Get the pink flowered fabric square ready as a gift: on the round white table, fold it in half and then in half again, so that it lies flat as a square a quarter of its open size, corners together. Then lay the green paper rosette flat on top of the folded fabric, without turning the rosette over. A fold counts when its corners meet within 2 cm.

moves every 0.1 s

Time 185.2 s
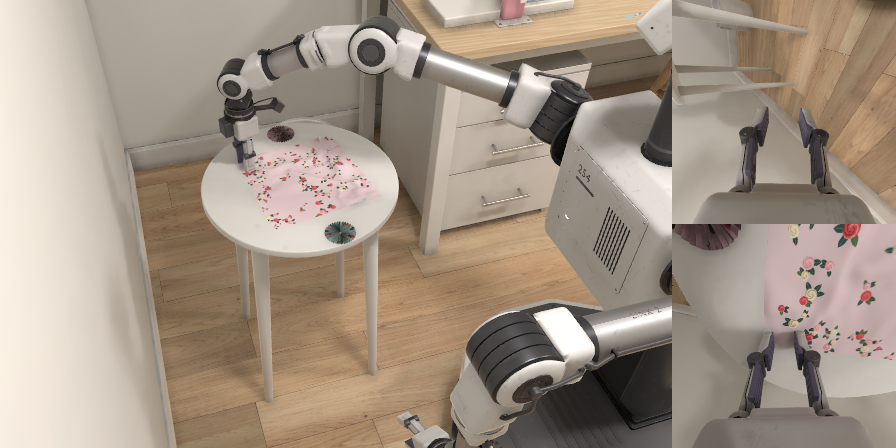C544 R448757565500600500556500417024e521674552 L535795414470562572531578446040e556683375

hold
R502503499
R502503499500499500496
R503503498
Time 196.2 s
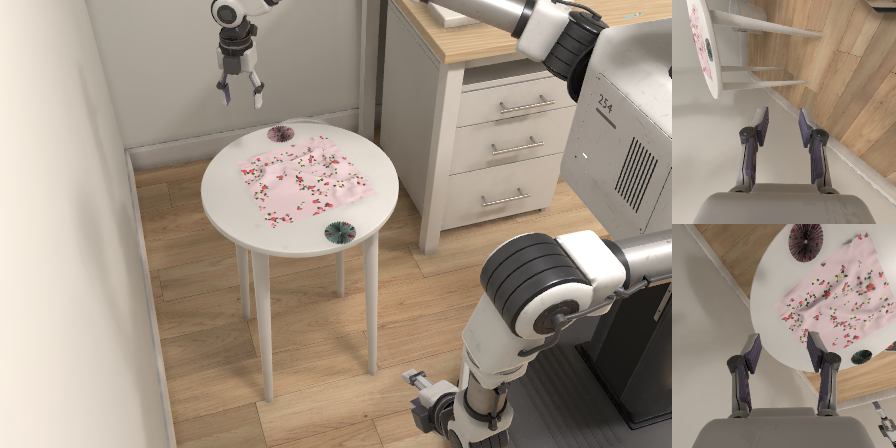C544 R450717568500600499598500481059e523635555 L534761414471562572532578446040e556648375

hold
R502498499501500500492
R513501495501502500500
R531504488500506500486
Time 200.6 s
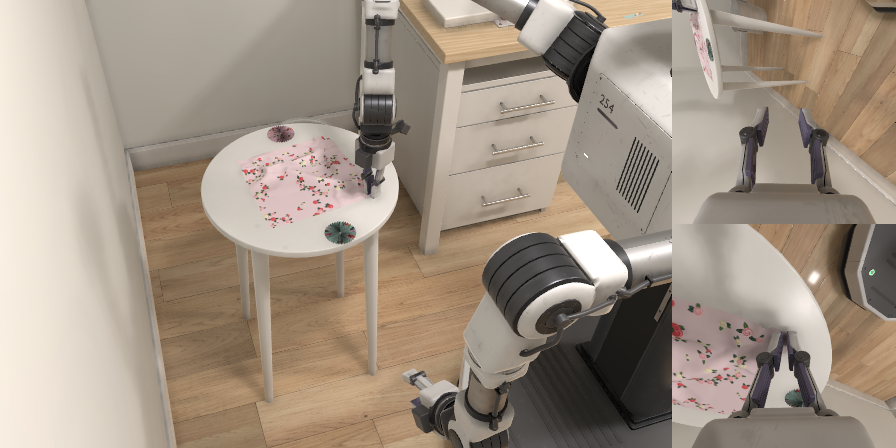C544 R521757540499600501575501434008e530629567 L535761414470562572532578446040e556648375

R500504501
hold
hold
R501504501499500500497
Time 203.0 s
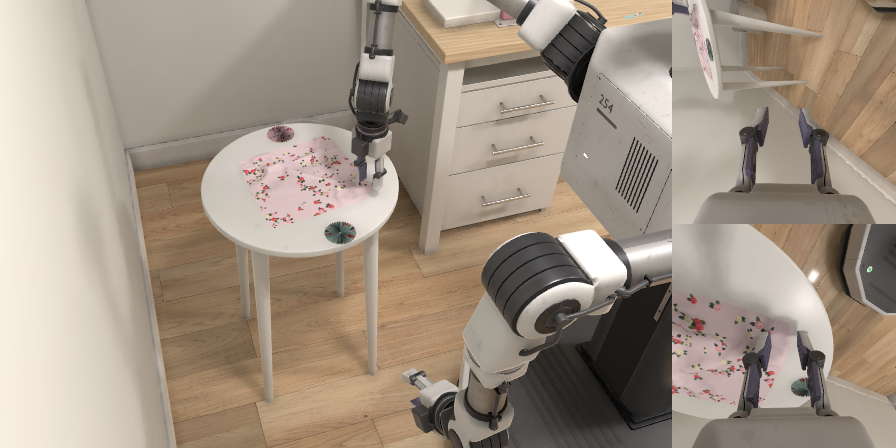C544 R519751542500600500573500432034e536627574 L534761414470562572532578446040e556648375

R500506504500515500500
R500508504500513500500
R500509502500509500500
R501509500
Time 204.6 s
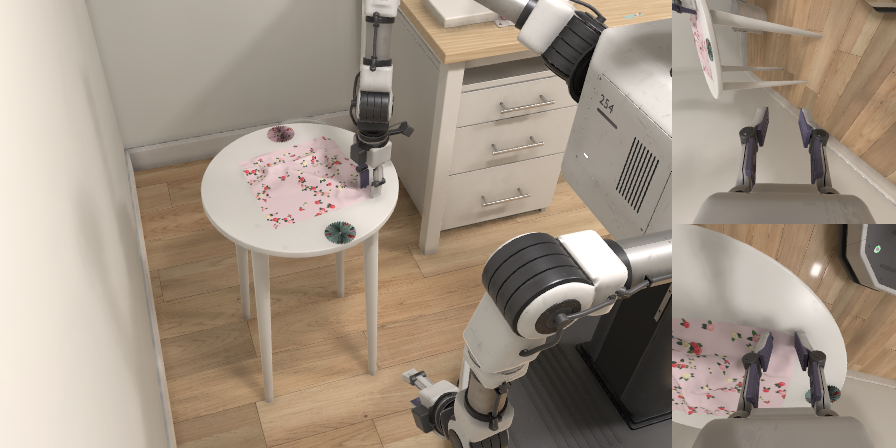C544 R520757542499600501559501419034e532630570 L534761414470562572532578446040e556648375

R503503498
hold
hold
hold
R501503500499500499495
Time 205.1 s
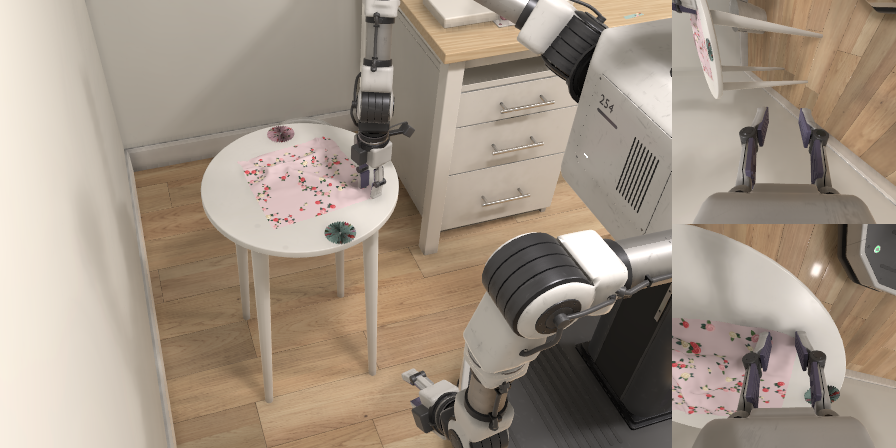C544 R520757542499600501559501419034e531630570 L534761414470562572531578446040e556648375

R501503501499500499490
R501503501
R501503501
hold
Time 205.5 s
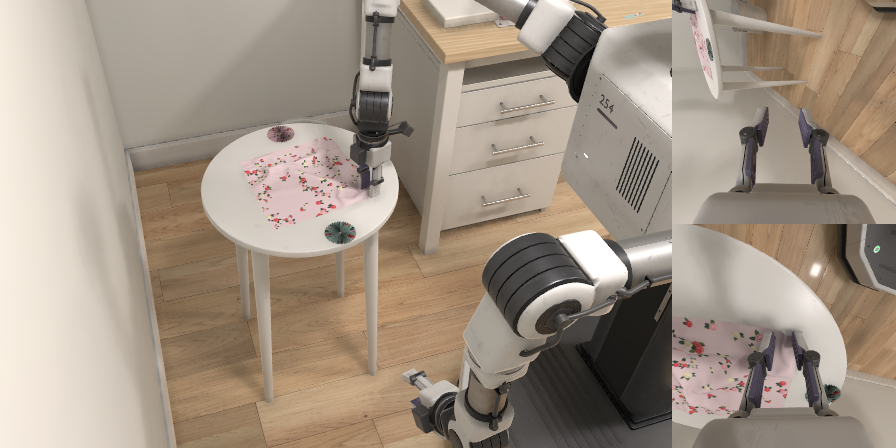C544 R520757542499600500559501419025e532630570 L534761414470562572531578446040e556648375

R501503501499500500497
R501503501500500500509
hold
R501503501
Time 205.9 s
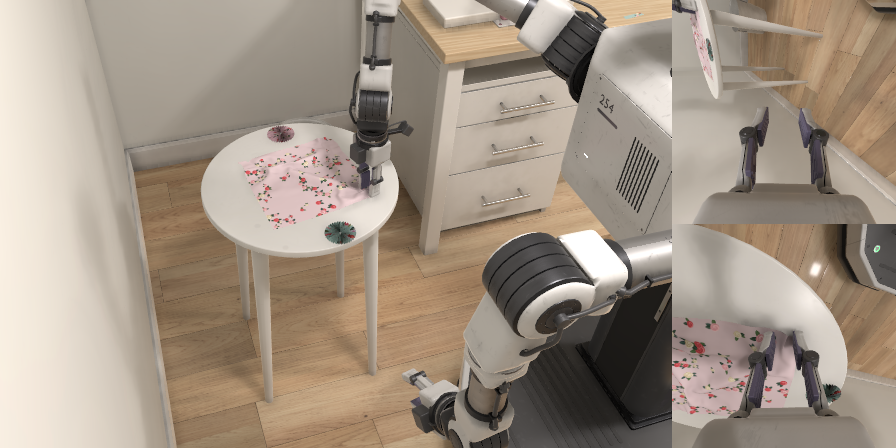C544 R519757543499600500559500419024e532630571 L535761414470562572531578446040e556648375

R501503501500499499496
R500503502
R500503502500500500500
hold
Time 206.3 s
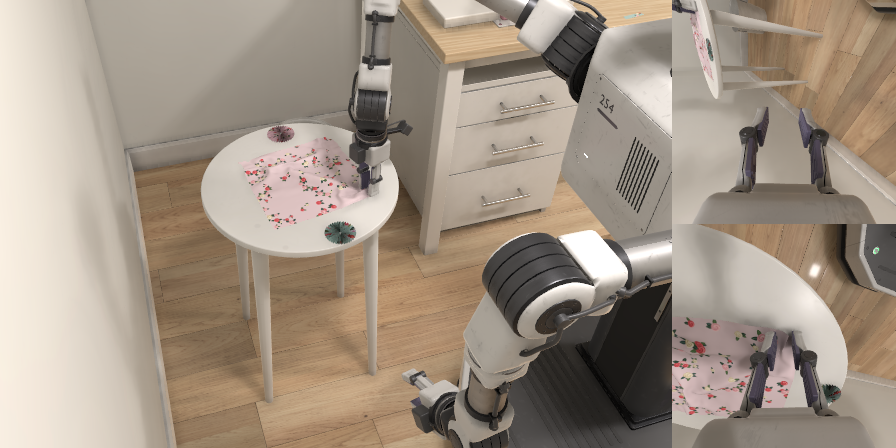C544 R519757543500600500560500420020e532630571 L535761414470562572531578446040e556648375

R500503501500500500496
R500503502
R500503502
R500503502
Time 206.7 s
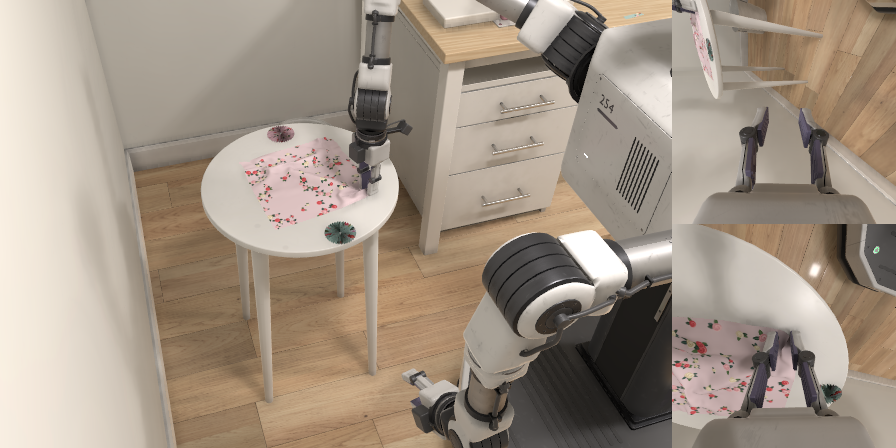C544 R519757543500600500560500420016e533630572 L534761414470562572531578446040e556648375

hold
hold
R500503502500500500496
R499503503500500500492
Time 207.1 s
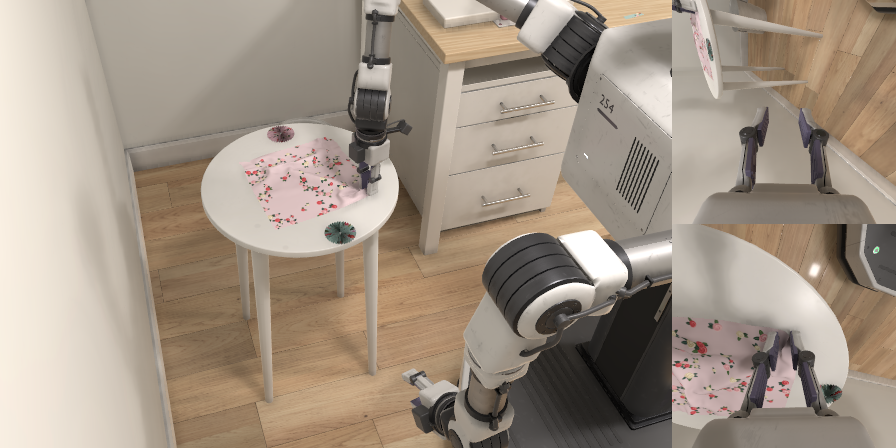C544 R519757543500600499560500420016e533630572 L535761414470562572531578446040e556648375

R499503503
R499503503501500500497
R499503503
R499502503
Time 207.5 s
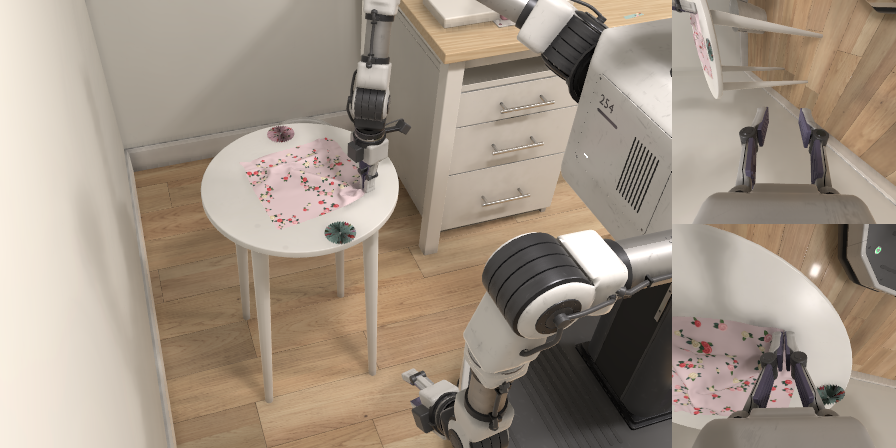C544 R518757544500600500560500420002e533631573 L535761414470562572531578446040e556648375

R499502503
R499502503
hold
hold
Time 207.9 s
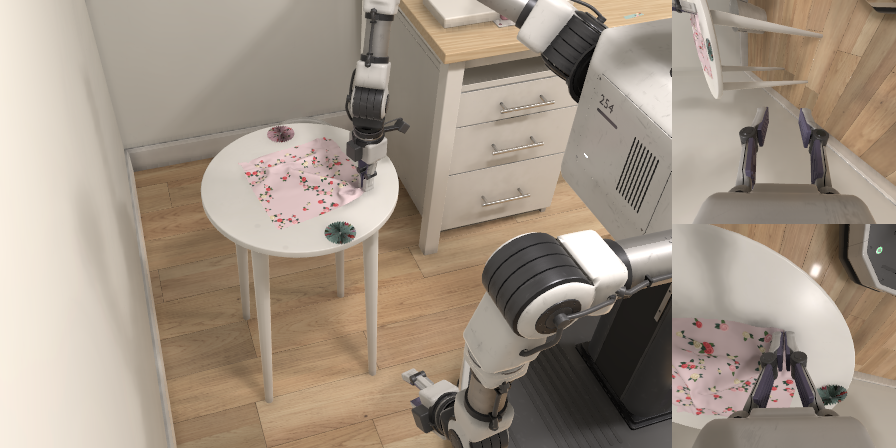C544 R518757545500600500560500420002e533631573 L534761414470562572531578446040e556648375

hold
R501493500
R500483501499498500500
R495475504498493499500
R490473508497488497500
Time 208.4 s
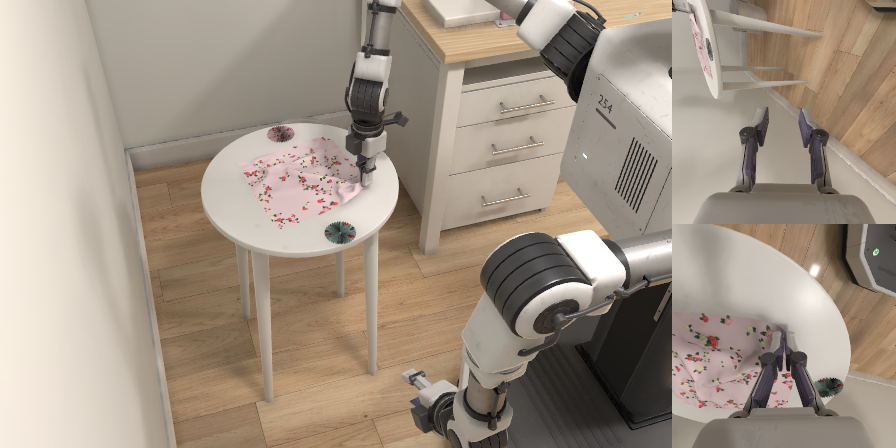C544 R517752546500600499562499422002e538628578 L534761414471562572532578446040e556648375

R484476513496483496500
R479481516496481495500
R475485519496481494500
R472488520496481494500
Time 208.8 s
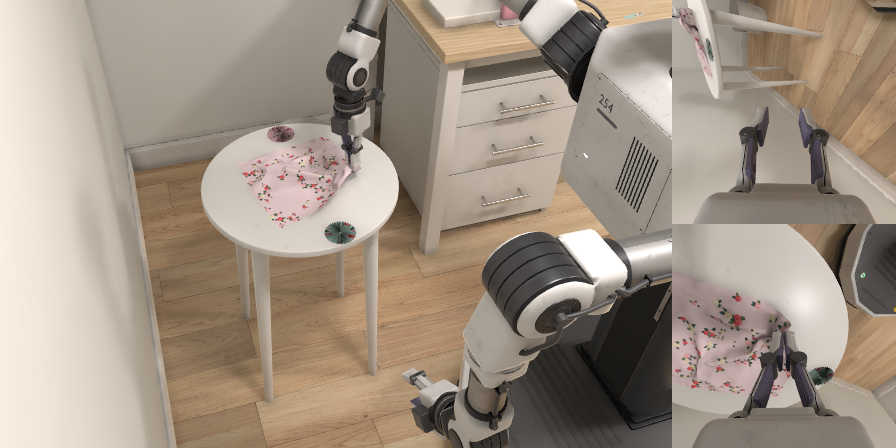C544 R509744552508600494578490439002e543627583 L534760414470562572532578446040e556648375

R469492522496481493500
R467497524496482493500
R466500524496485494500
R469501522497488495500
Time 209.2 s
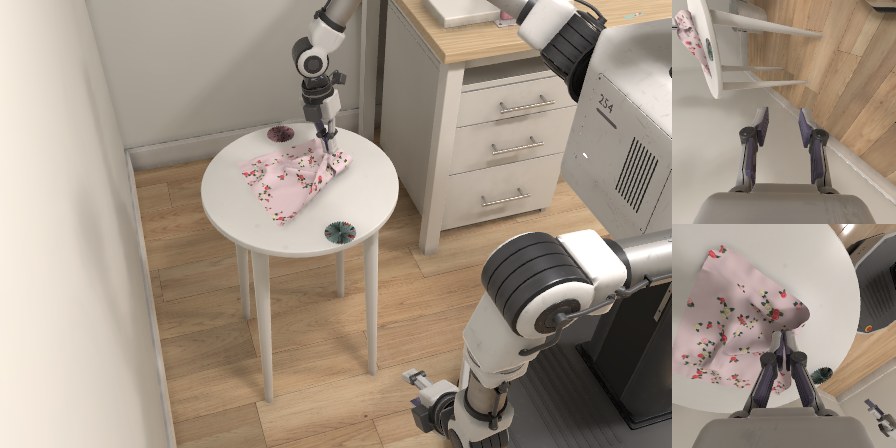C544 R496743562519598491589479459002e536629576 L534761414470562572532578446040e556648375

R473501520498492496500
R477501518499496497500
R486500511
hold
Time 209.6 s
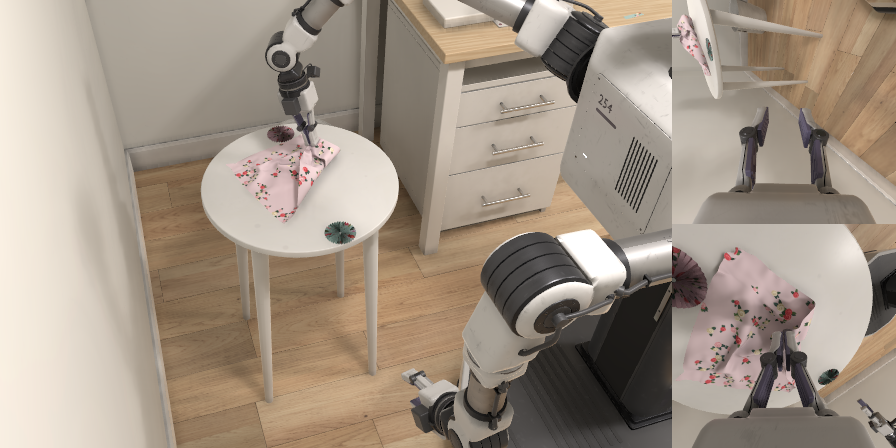C544 R486744569525596490590474466002e530636570 L534761414470562572532578446040e556648375

hold
hold
hold
hold
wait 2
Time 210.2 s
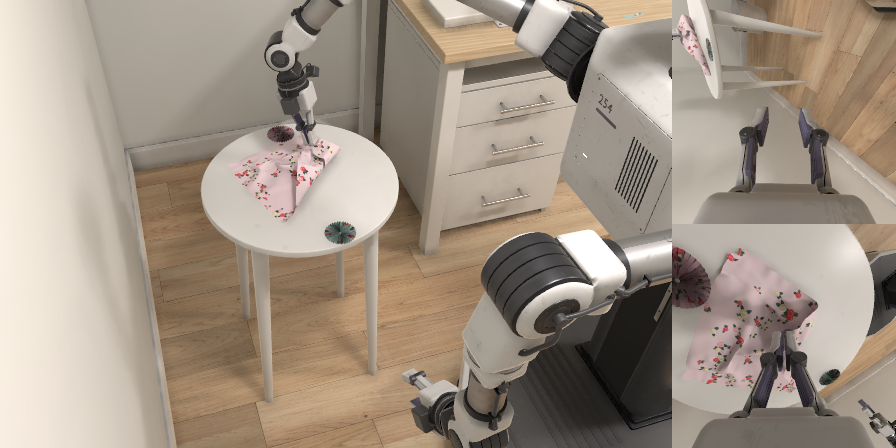C544 R486743569524597491590474466002e530635570 L534761414470562572532578446040e556648375

R508499494
R513499487
R517498484
R516498484
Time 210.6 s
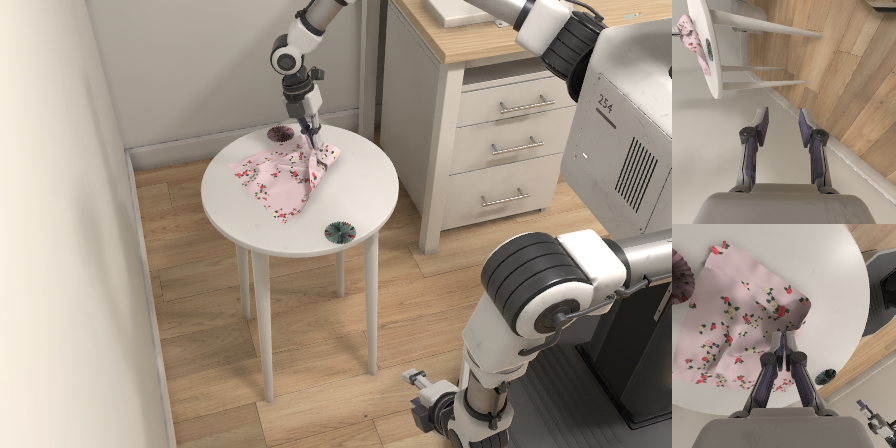C544 R489744566524597491590474466002e531633571 L534761414470562572532578446040e556648375

R511499490
R505499496
hold
hold
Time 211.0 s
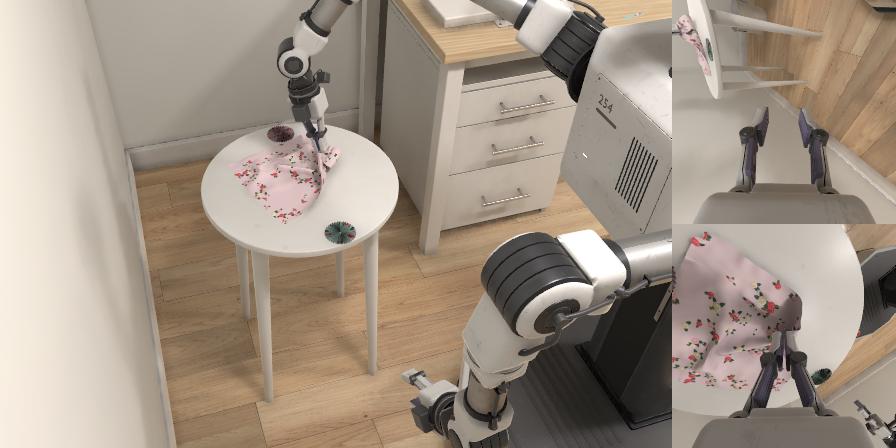C544 R492744563524597491590474466002e532632571 L534761414470562572532578446040e556648375

R511498493502505503500
R521497485504511507500
R528497480505515509500
R529497479504515510500
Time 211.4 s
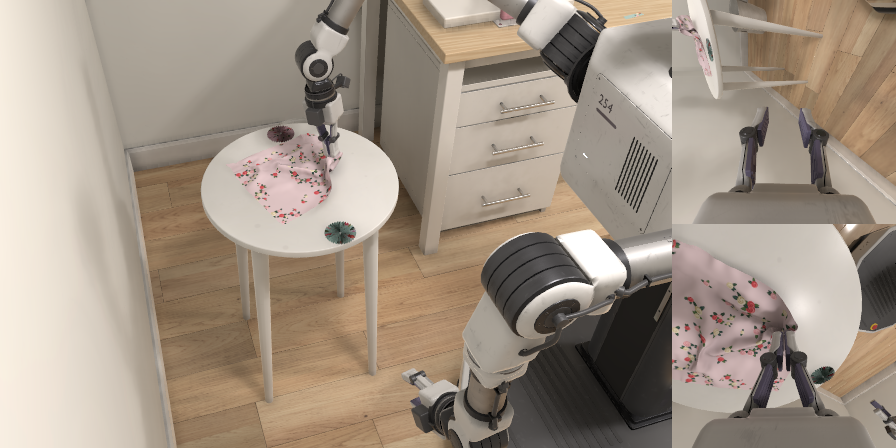C544 R500743557514599493586484452002e537627576 L535761414470562572531578446040e556648375

R530499479505515510500
R531501480506515509500
R530502481505513507500
R529503482503511505500
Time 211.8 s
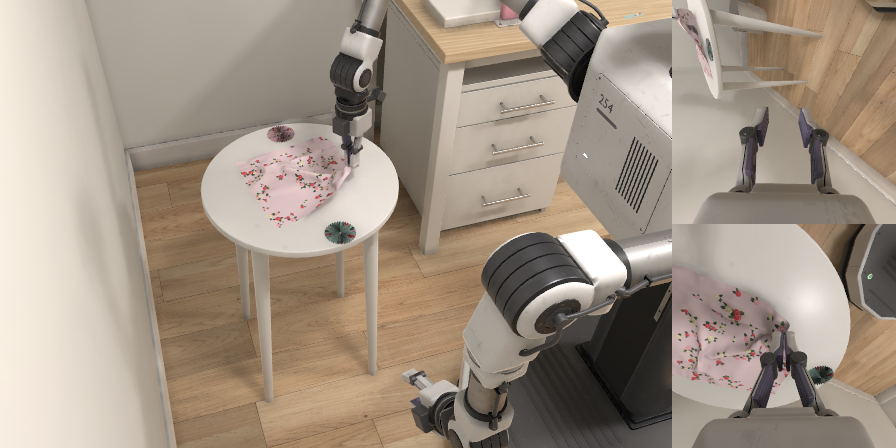C544 R511744549502600499577498436002e542625582 L534761414470562572532578446040e556648375

R527503483502509503500
R525503485501507501500
R523503486500505500500
R520502487500504500500
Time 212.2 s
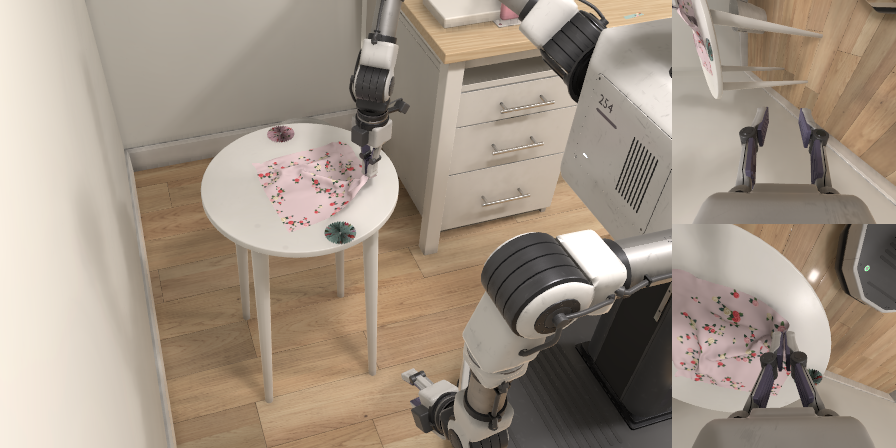C544 R520745543500600500571500430002e541624580 L534761414470562572532578446040e556648375

R513501492500503500500
hold
hold
hold
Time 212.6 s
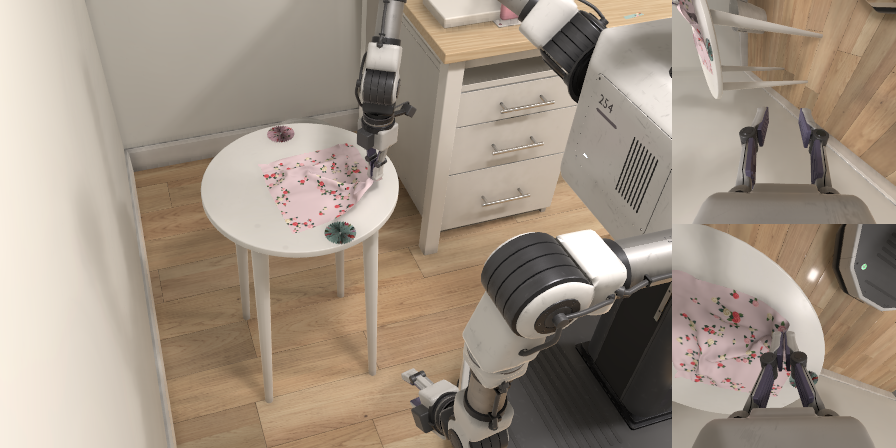C544 R522746542500600500570500429002e540624579 L534761414470562572532578446040e556648375

hold
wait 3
R501500500
hold
hold
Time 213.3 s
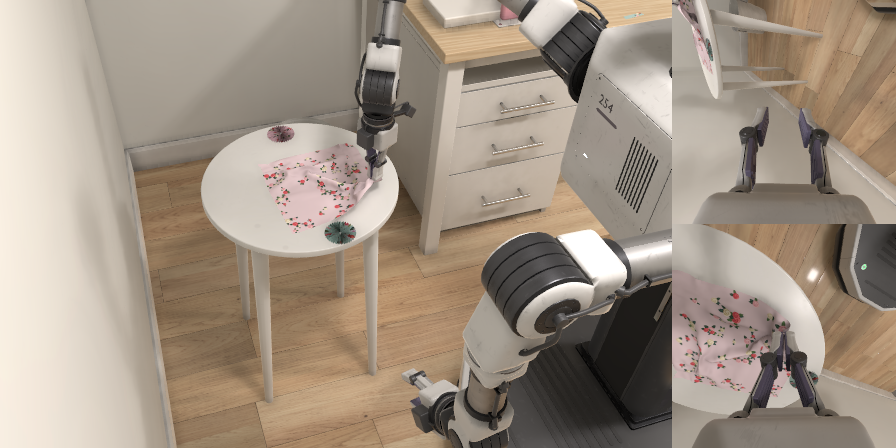C544 R522746542500600500570500429002e540624579 L534761414470562572532578446040e556648375

hold
R491489506499499499500
R482479513499497499500
R477475519498495498500
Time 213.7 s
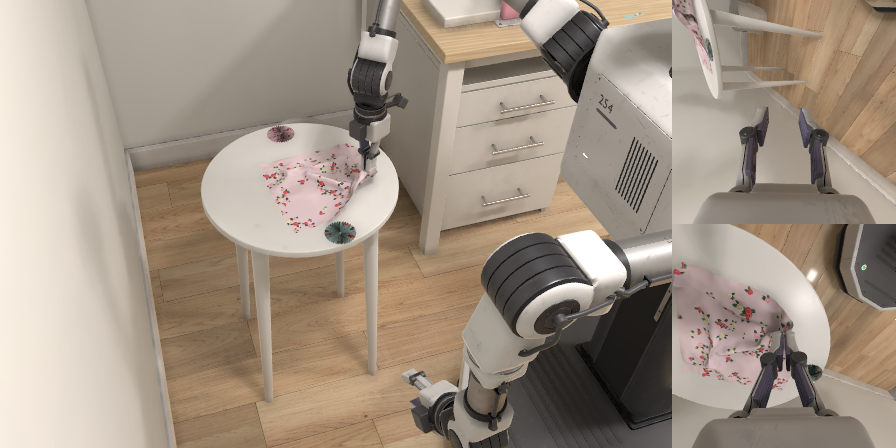C544 R517741545501600499572498430002e544624583 L534761414470562572532578446040e556648375

R477478521497492497500
R477482523497489496500
R478486524497485495500
R480493521497483495500
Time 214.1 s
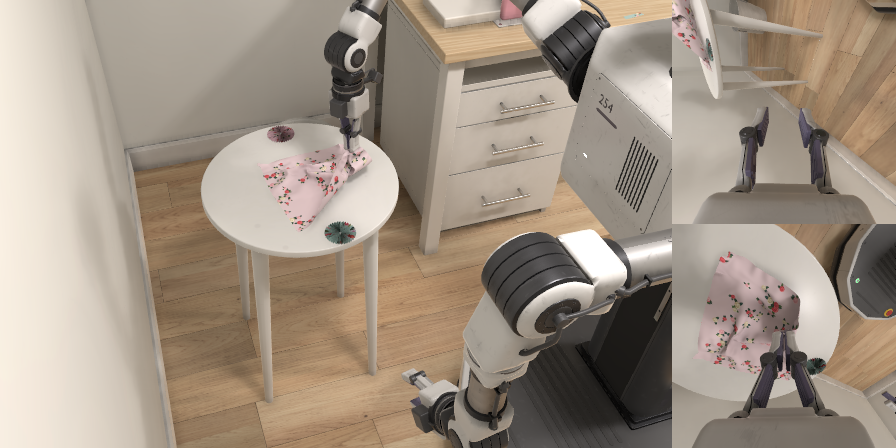C544 R508735554508600494582490443002e550625590 L534761414470562572532578446040e556648375

R481498517497483495500
R481501513498483494500
R480502512498485494500
R478502517497493495500
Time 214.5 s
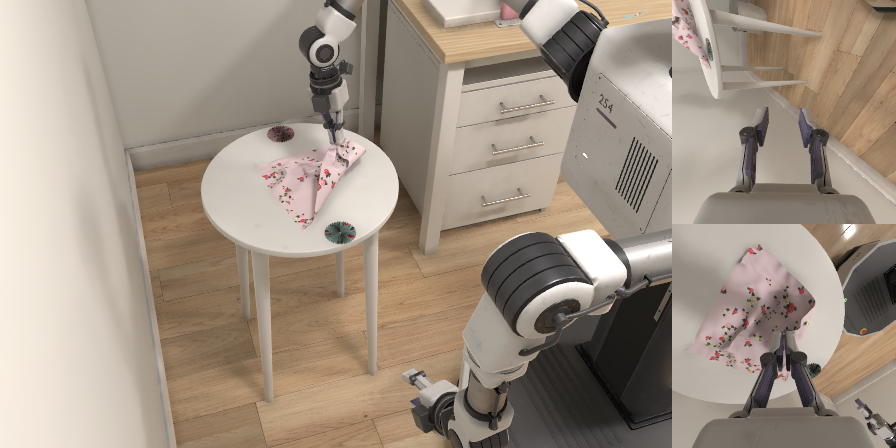C544 R500736560518598493590481462002e543624582 L534761414470562572532578446040e556648375

R478502524496503497500
R483501525497512497500
R489500521499515497500
R495498512501511498500
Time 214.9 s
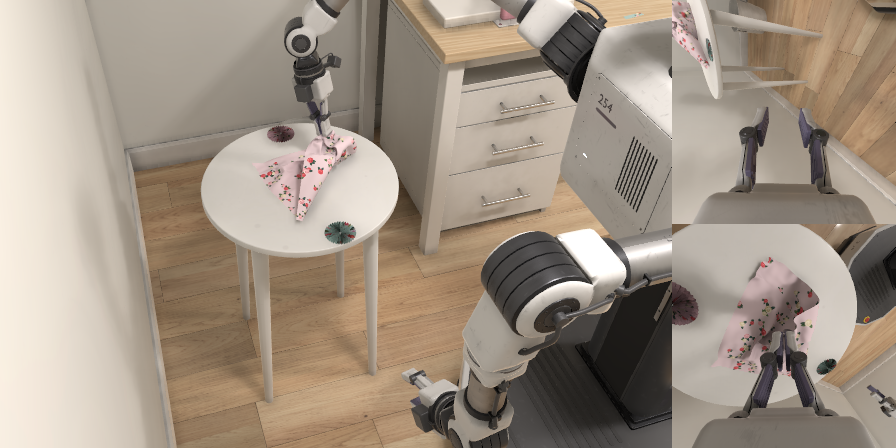C544 R493736569521597486583475450002e540629582 L534761414470562572532578446040e556648375

hold
hold
hold
hold
R500499501
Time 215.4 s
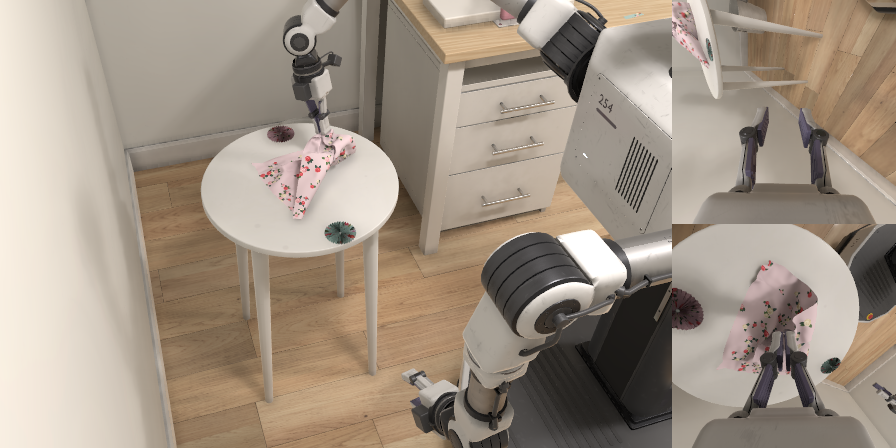C544 R493736570520597487582476448002e540630582 L534761414470562572532578446040e556648375

R494500508500501500500
R487500517499503500500
R485501524499507499500
R489502526500510499500
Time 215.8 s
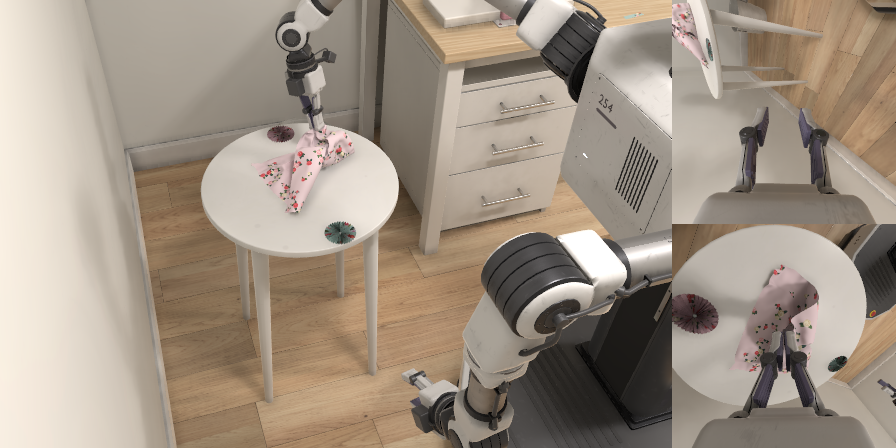C544 R489737575521597485579474445002e538633581 L534761414470562572532578446040e556648375

R496502525500514499500
R501502521500516500500
R503501512500512500500
hold
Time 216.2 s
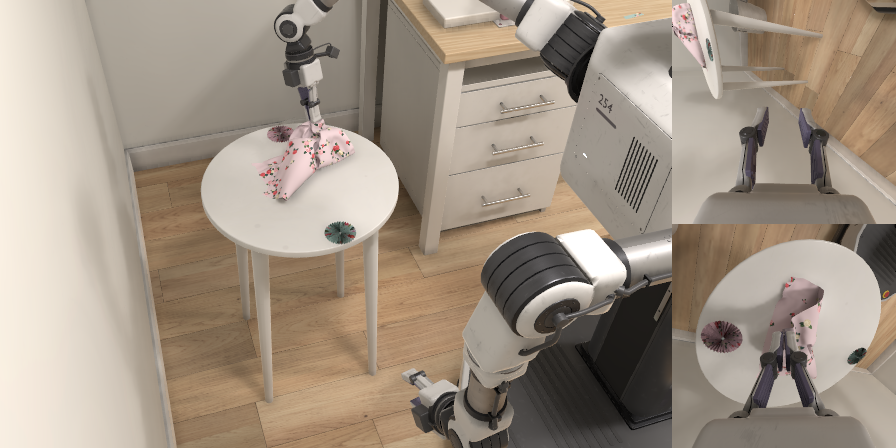C544 R488738584518596481568473431002e539637584 L534761414470562572531578446040e556648375

R502499500
hold
hold
R501498499
R501498499
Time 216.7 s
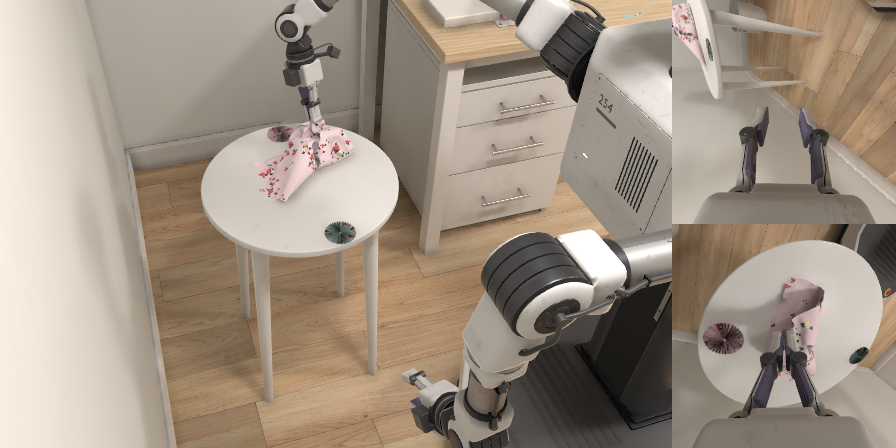C544 R488738584518596481567474431002e539637584 L534761414470562572532578446040e556648375

R505498498501503501500
R513497495501507501500
R519496491502511501500
R520497489502511501500
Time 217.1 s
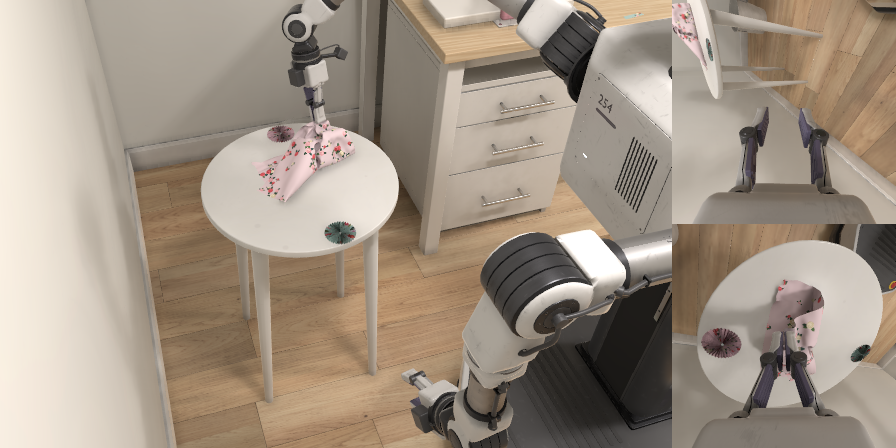C544 R491738582516597481561475425002e544635589 L534761414471562572532578446040e556648375

R519498488502510502500
R517499488502508502500
R516499488503507502500
R515500488503507502500
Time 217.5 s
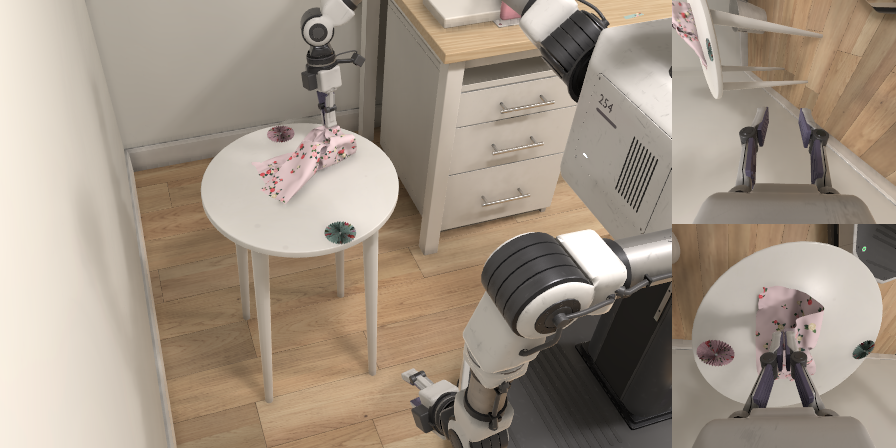C544 R497738578511598482553479418002e553635597 L534761414470562572532578446040e556648375

R512500491503505501500
R507499495501503501500
hold
R502499499500500500500
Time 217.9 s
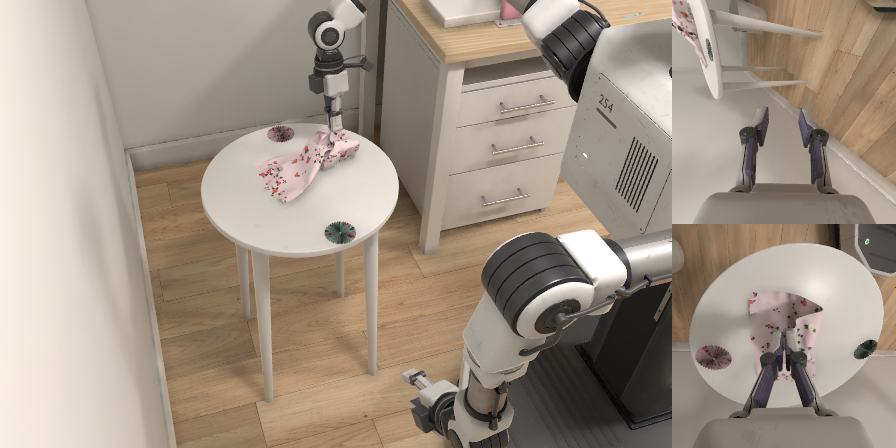C544 R500738575508598485549482414002e557637600 L534761414470562572532578446040e556648375

R502499500
hold
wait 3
R502498499
hold
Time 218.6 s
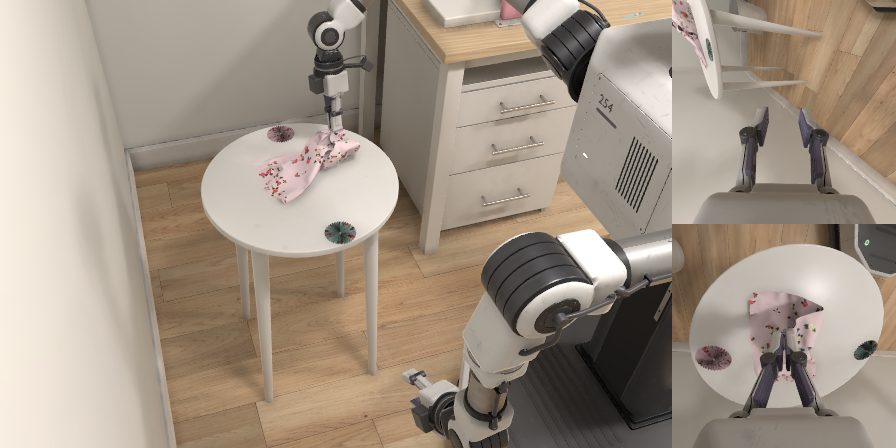C544 R500738575509598485549483415002e557637600 L534761414470562572532578446040e556648375

hold
R502498500
hold
hold
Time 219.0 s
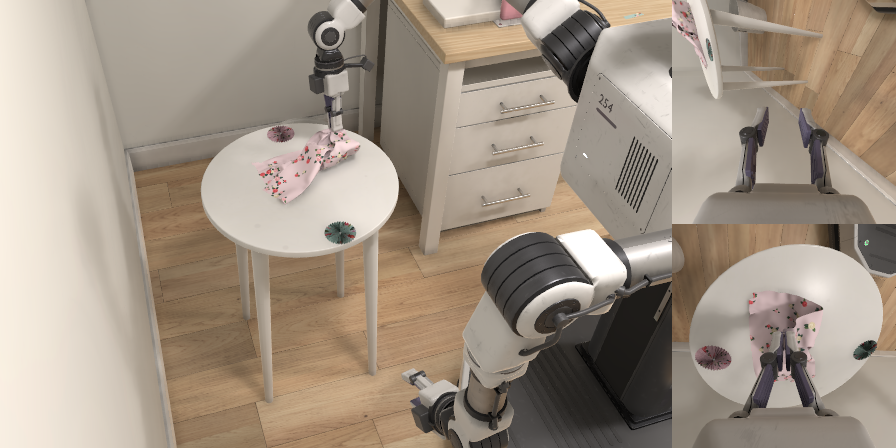C544 R500738575509598485549483415002e557637600 L534761414470562572532578446040e556648375

R497499508498495499500
R492499517497491498500
R490499522496492498500
R492498522496497498500
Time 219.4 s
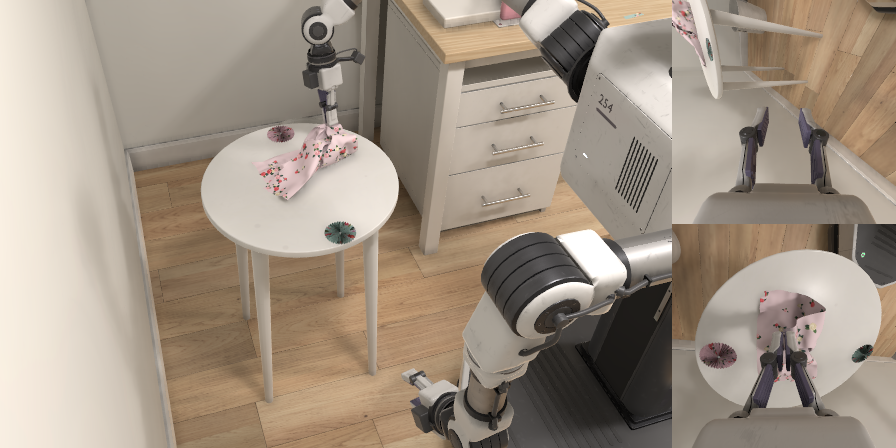C544 R498738581512598482555478420002e553636597 L534761414470562572532578446040e556648375

R495499522496502498500
R498500520496504497500
R500500512498504498500
R500499505
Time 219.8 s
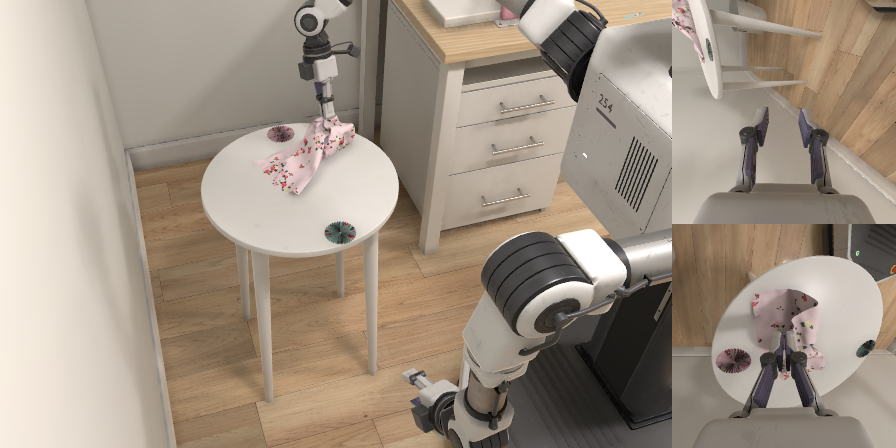C544 R496739588515596476552472419002e551639596 L534761414470562572532578446040e556648375

R501498500
hold
hold
hold
R506504498499498499500
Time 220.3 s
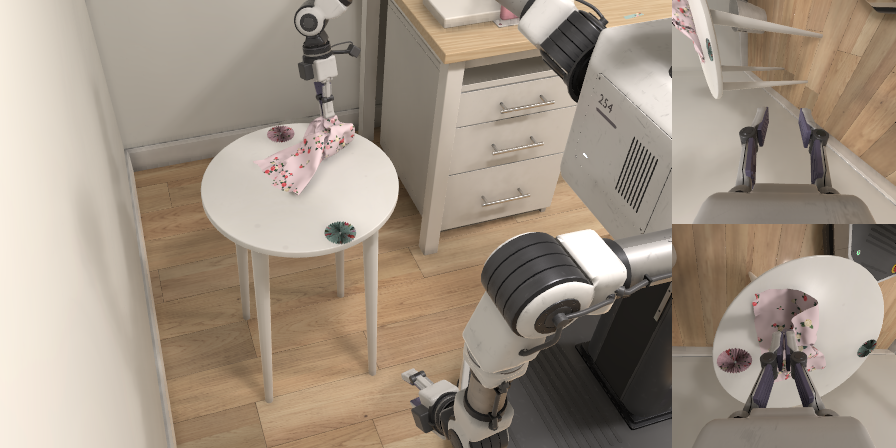C544 R496739589515596477551472419002e551639596 L534761414470562572532578446040e556648375

R510510497498496499500
R511515497497496498500
R508516500496498498500
R505515502495501497500
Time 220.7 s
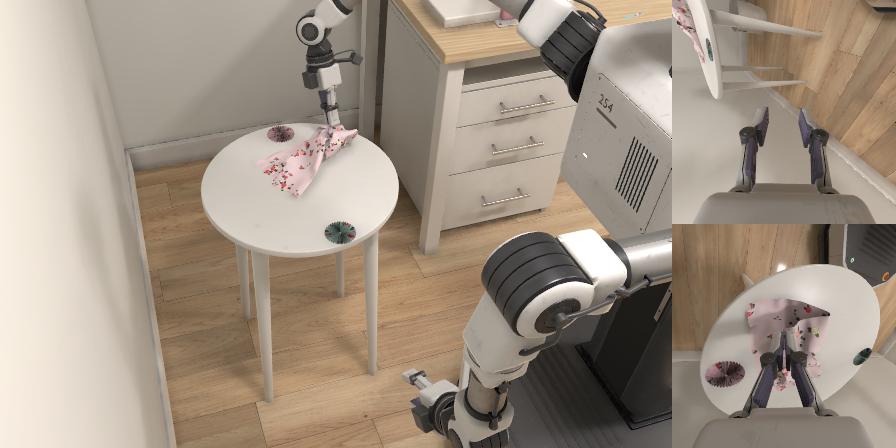C544 R499744588518595474554468422002e549641595 L534761414470562572532578446040e556648375

R503514503495503497500
R502508502497503498500
hold
hold
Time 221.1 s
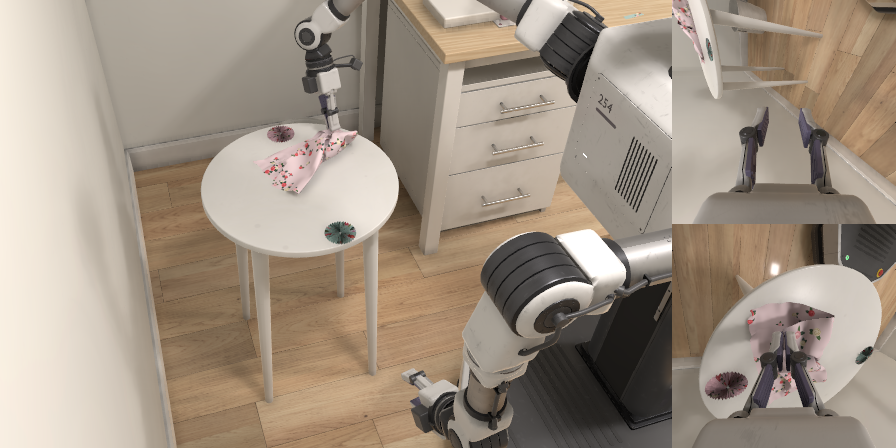C544 R499748589520593469550463422002e545644593 L534761414470562572532578446040e556648375

R502498500
hold
hold
hold
R504494496501500500500
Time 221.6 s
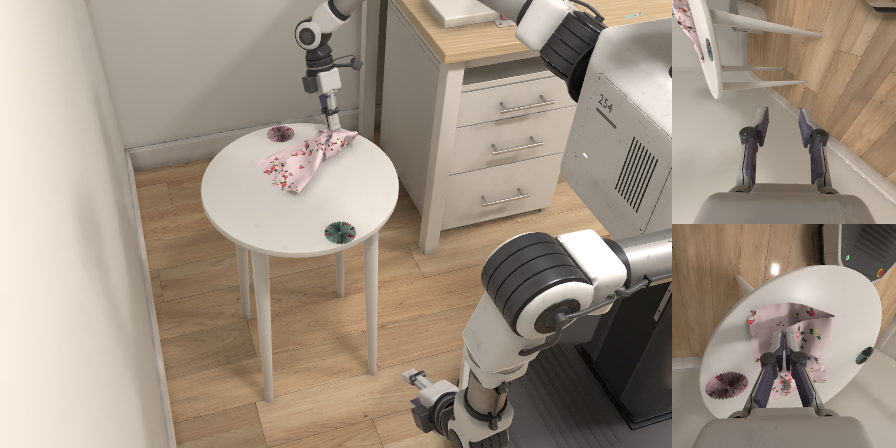C544 R499748589520593469551463422002e545644593 L534761414470562572532578446040e556648375

R507490492502500501500
R509489490504500502500
R511491489505500503500
R511493489505500503500
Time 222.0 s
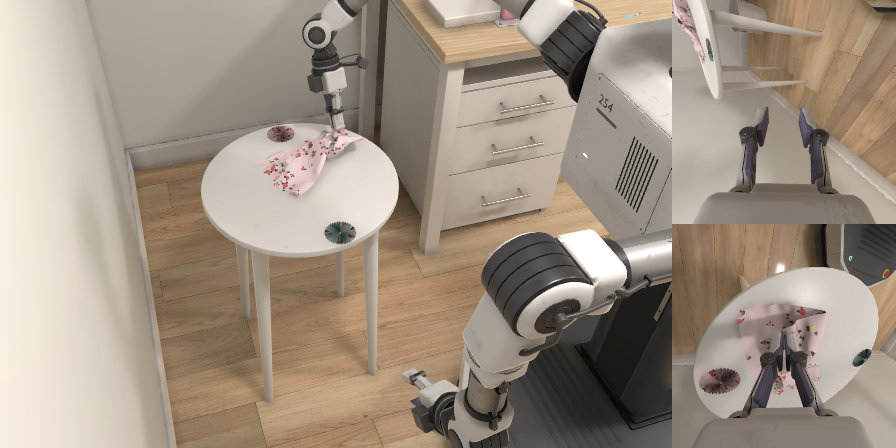C544 R502745585517595474552469420002e552642598 L534761414470562572531578446040e556648375

R511495488505500504500
R511497488506500504500
R510497488506500504500
R506497493504500503500
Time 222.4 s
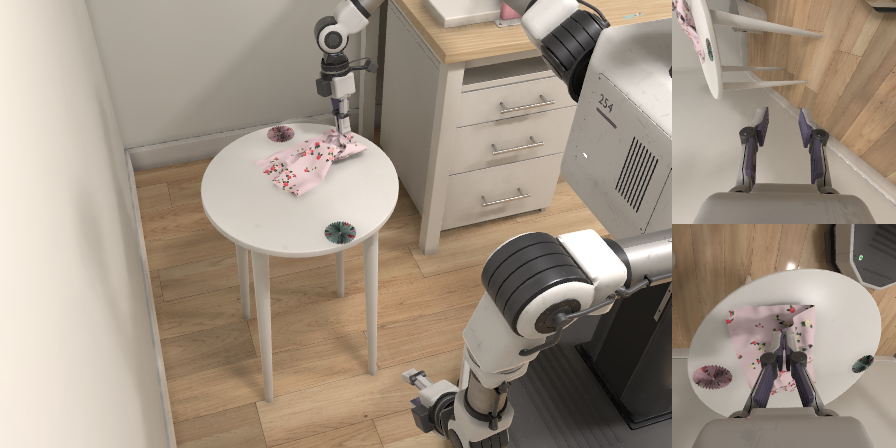C544 R505744581513597481553477418002e560643604 L534761414470562572532578446040e556648375

hold
hold
hold
R505494495500500499500
R509490490500500497500
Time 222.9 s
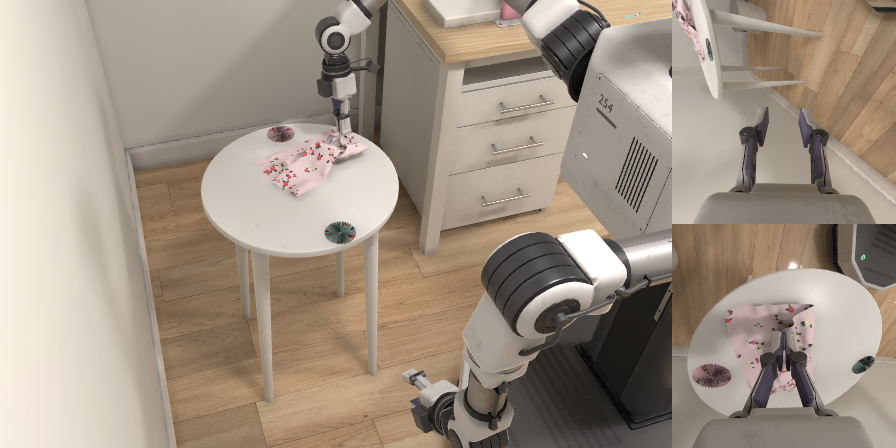C544 R506744580512598482553479418002e562644605 L534761414470562572532578446040e556648375

R510488487500500496500
R511489487501499495500
R510491487501499496500
R511493486501499496500
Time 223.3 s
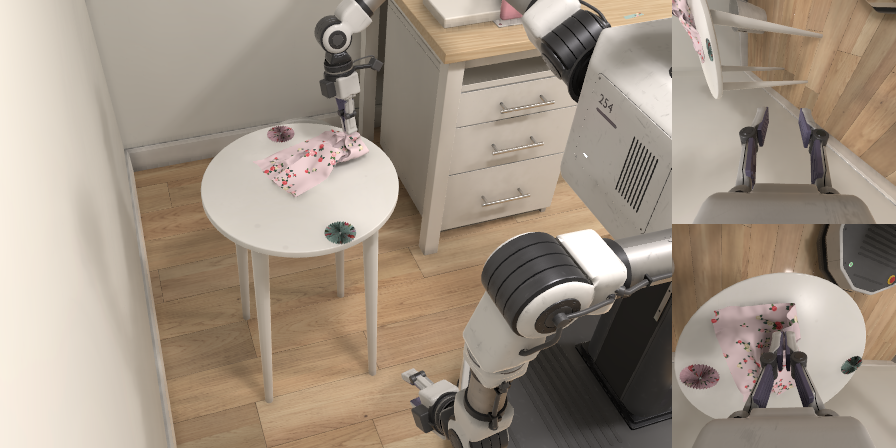C544 R509740575518597483552476418002e561641604 L534761414470562572532578446040e556648375

R511494486501500496500
R511495487501500495500
R508497492
hold
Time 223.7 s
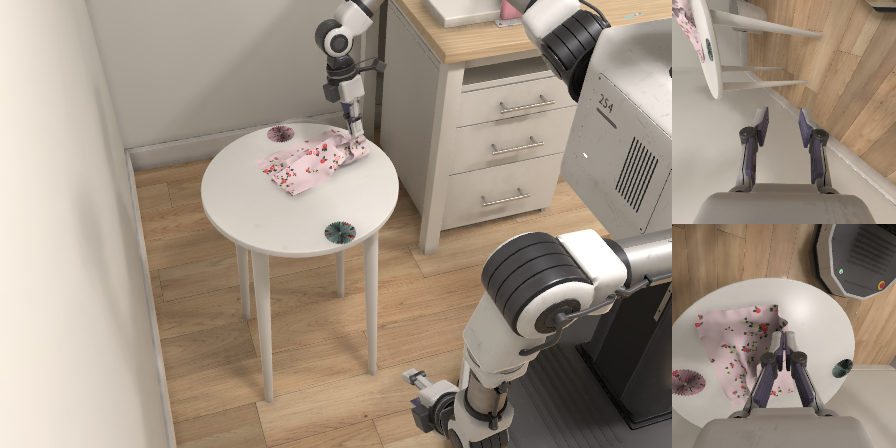C544 R512739570523596485551475418002e558638601 L534761414470562572532578446040e556648375

hold
hold
hold
hold
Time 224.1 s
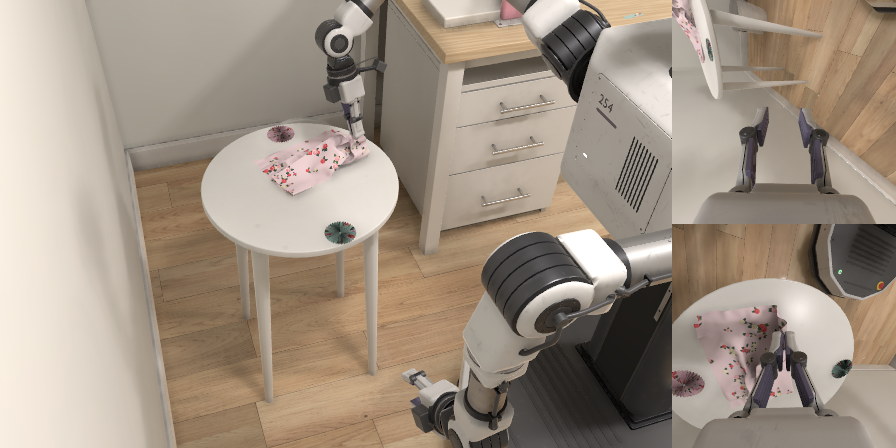C544 R512739570523596484551474418002e558638601 L534761414470562572532578446040e556648375

R497500507499500501500
R493501514497500502500
R491503518496500502500
R491505518496501502500
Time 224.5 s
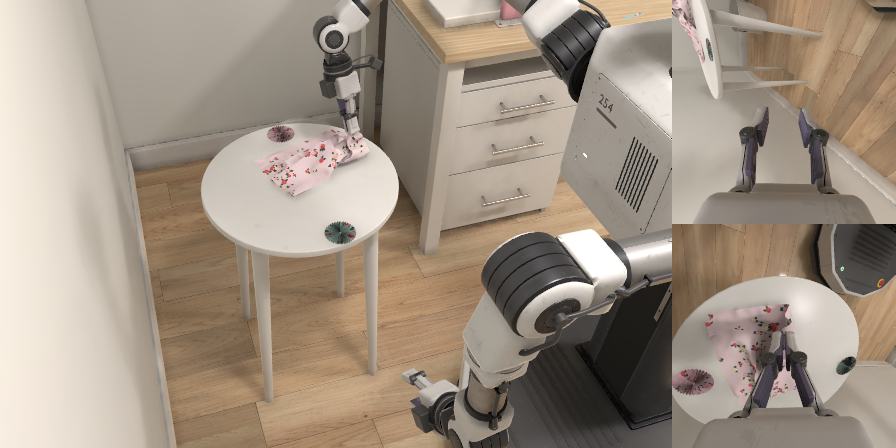C544 R509740576521596480552472419002e559640602 L534761414470562572532578446040e556648375

R491507517495501502500
R492508516495501502500
R493509514495501502500
R495509512495501501512
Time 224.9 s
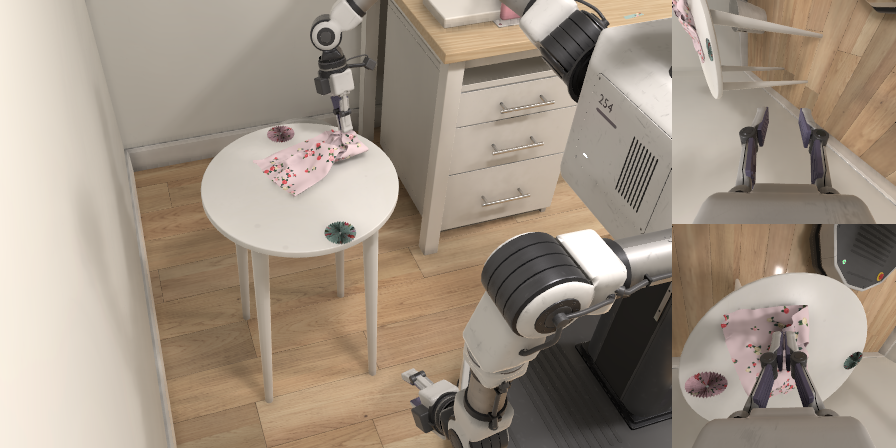C544 R506744582519594473551467420002e557642602 L534761414470562572532578446040e556648375

R497506507497500501500
hold
hold
R502498500500500500508
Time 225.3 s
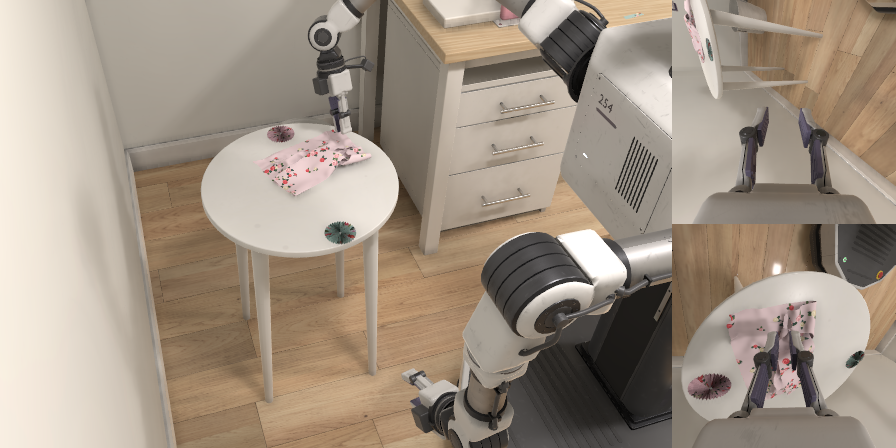C544 R505745583518594471551466421017e555643600 L534761414470562572532578446040e556648375

R502498500
hold
hold
hold
R501491502
